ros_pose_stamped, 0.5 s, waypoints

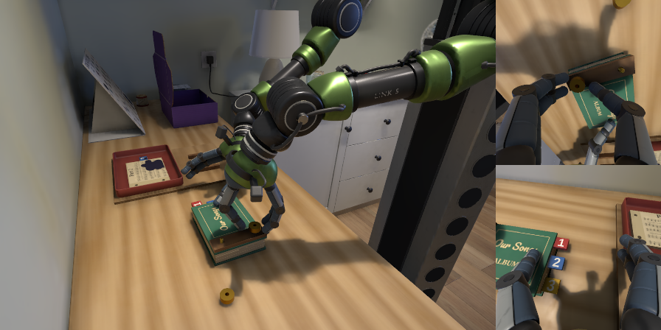R 548 41 52, 75 36 -56, 48 -87 9, 120, tips 0 -69 145, 12 68 147, -12 68 147. L 456 208 64, -7 1 -100, 99 -15 -7, 30, tips 0 25 145, 12 -22 147, -12 -23 146. Base. Camera 543 636 423, -15 -87 -47, -99 16 2
right_pose: {position: {x: 0.5476, y: 0.0414, z: 0.0523}, orientation: {x: -0.850, y: -0.242, z: -0.462, w: 0.079}}
right_gripper: {position: 0.1195}
right_thumb: {thumb_x: 0.0000, thumb_y: -0.0690, thumb_z: 0.1455}
right_index: {index_x: 0.0115, index_y: 0.0676, index_z: 0.1466}
right_middle: {middle_x: -0.0115, middle_y: 0.0676, middle_z: 0.1466}
left_pose: {position: {x: 0.4556, y: 0.2078, z: 0.0641}, orientation: {x: -0.758, y: -0.651, z: 0.021, w: 0.028}}
left_gripper: {position: 0.0300}
left_thumb: {thumb_x: 0.0000, thumb_y: 0.0246, thumb_z: 0.1450}
left_index: {index_x: 0.0115, index_y: -0.0225, index_z: 0.1465}
left_middle: {middle_x: -0.0115, middle_y: -0.0226, middle_z: 0.1463}
base: {forward: 0.0000, left: 0.0000, turn_left: 0.000}

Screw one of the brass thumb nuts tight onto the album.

right_pose: {position: {x: 0.5463, y: 0.0395, z: 0.0435}, orientation: {x: -0.849, y: -0.252, z: -0.460, w: 0.056}}
right_gripper: {position: 0.1046}
right_thumb: {thumb_x: 0.0000, thumb_y: -0.0628, thumb_z: 0.1475}
right_index: {index_x: 0.0115, index_y: 0.0677, index_z: 0.1465}
right_middle: {middle_x: -0.0115, middle_y: 0.0677, middle_z: 0.1465}
left_pose: {position: {x: 0.4562, y: 0.2079, z: 0.0606}, orientation: {x: -0.791, y: -0.610, z: 0.023, w: 0.031}}
left_gripper: {position: 0.0009}
left_thumb: {thumb_x: 0.0000, thumb_y: 0.0077, thumb_z: 0.1405}
left_index: {index_x: 0.0115, index_y: -0.0065, index_z: 0.1430}
left_middle: {middle_x: -0.0115, middle_y: -0.0080, middle_z: 0.1428}
base: {forward: 0.0001, left: 0.0000, turn_left: 0.000}
